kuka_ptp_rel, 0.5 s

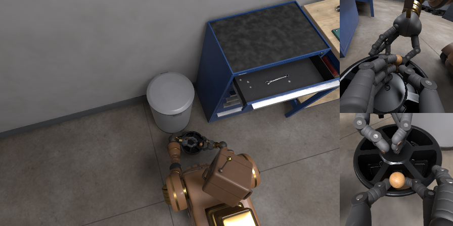R joints -17 7 90 56 -57 8, 396 -141 137, 36 63 -69, 87 -50 0, 21, tips 0 -18 143, 23 78 145, 0 21 147, -23 87 141. L joints 20 -10 40 -125 88 153, 427 -77 174, -31 -88 -37, -95 30 7, 3, tips 0 12 145, 23 -8 147, 0 -8 147, -23 -14 147. Torso joints 264. Camera 101 205 1975, 36 -7 -93, -27 -96 -3

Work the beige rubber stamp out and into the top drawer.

R: GRIP(6.2)
L: PTP_REL {A1 2.11, A2 -0.14, A3 -5.20, A4 0.32, A5 -2.04, A6 -2.38}
L: GRIP(0.0)
L: SET_thumb({thumb_x 0.0, thumb_y -5.1, thumb_z 0.1})
L: SET_index({index_x 0.0, index_y 1.4, index_z 0.0})
L: SET_middle({middle_x 0.0, middle_y 1.4, middle_z 0.0})
L: SET_ring({ring_x 0.0, ring_y 7.0, ring_z 0.1})
